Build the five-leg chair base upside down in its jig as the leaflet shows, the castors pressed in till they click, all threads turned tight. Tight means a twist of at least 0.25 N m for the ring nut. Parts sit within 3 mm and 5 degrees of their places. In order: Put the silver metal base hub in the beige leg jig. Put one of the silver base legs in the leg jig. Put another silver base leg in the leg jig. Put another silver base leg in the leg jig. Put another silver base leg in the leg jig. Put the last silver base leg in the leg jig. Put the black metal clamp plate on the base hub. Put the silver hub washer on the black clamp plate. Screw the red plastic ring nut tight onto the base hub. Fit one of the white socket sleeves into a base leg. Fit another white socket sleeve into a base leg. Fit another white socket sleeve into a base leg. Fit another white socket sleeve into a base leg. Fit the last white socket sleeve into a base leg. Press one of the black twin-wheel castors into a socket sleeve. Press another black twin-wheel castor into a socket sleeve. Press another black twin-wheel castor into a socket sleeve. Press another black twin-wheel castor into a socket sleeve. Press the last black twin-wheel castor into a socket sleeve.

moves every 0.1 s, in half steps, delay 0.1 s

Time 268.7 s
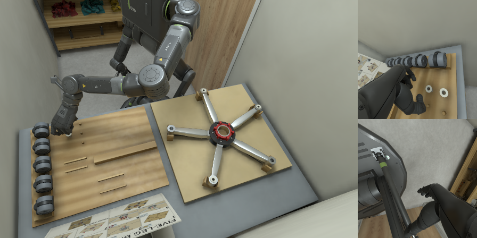C557 R453824541583554512447572544096t515488623i521606624m504606625r488607622l472604602e455713555 L405720369500600500551500586023t517480607i517426608m506457574r490460566l478461559e495652383

L503510499
L503508499
hold
hold
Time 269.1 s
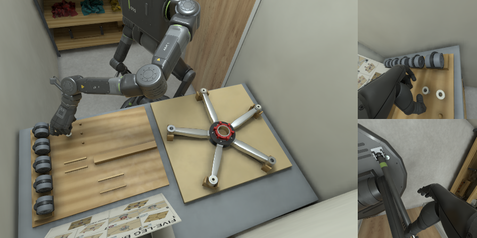C557 R454824541583554512447572544096t515488623i521606624m504606625r488607622l472604602e455713555 L405722369500600500551500586023t517480607i517426608m506457574r490460566l478461559e495653384

hold
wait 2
L503498499
hold
L503498499
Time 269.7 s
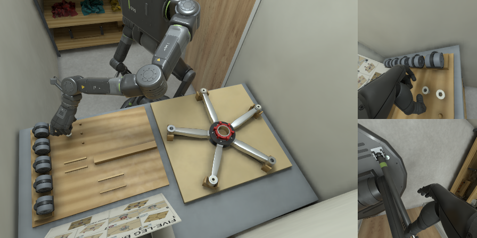C557 R454824541583554512447572544096t515488623i521606624m504606625r488607622l472604602e455713555 L406722369500600500551500586023t517480607i517426608m506457574r490460566l478461559e495653383

hold
hold
L498512499
L499524497
L499538497
